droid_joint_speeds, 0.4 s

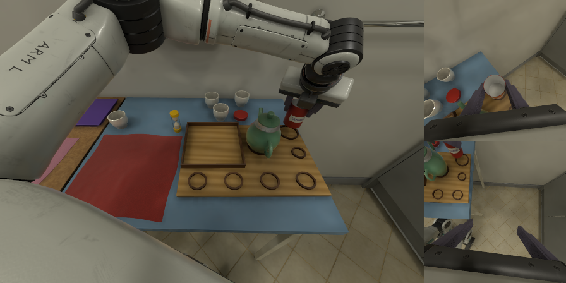R joints 126 77 -96 118 105 -99 26, 395 -339 959, 24 7 -97, 30 -95 0, 128. L joints 112 3 -109 77 81 -65 74, 618 -44 891, 58 -5 -81, -8 -100 0, 54. Torso joints 219. Base. Camera 143 32 1187, 62 28 -74, 41 -91 0

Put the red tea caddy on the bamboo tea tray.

[0.00, 0.00, 0.00, 0.00, 0.00, 0.00, 0.00, 0.00, -0.14, -0.04, -0.08, -0.02, -0.13, 0.12, 0.05, 0.64, 0.000, 0.000, 0.000, 0.000]
